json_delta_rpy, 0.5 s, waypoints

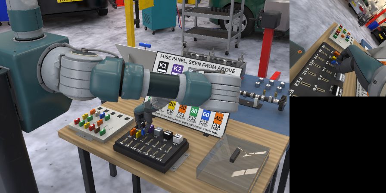R 418 -69 943, 0 0 -100, 0 100 0, 0, tips 15 37 124, 16 56 126, 7 45 63, -10 42 56, -22 42 51. Base. Camera -364 -674 1610, 70 53 -47, 59 -81 -4

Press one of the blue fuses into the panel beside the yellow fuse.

{"arm": {"position": {"x": 0.9, "y": -0.8, "z": -9.2}, "rotation": {"roll": 1.5, "pitch": 0.3, "yaw": -2.0}, "thumb": {"thumb_x": 1.1, "thumb_y": 9.1, "thumb_z": -3.1}, "index": {"index_x": 1.7, "index_y": -9.5, "index_z": -3.2}, "middle": {"middle_x": -0.1, "middle_y": -0.6, "middle_z": 0.5}, "ring": {"ring_x": 0.3, "ring_y": -0.1, "ring_z": 0.1}, "little": {"little_x": 0.7, "little_y": -0.8, "little_z": 0.6}}, "base": {"forward": 0.0, "left": -0.1, "turn_left": 0.0}}
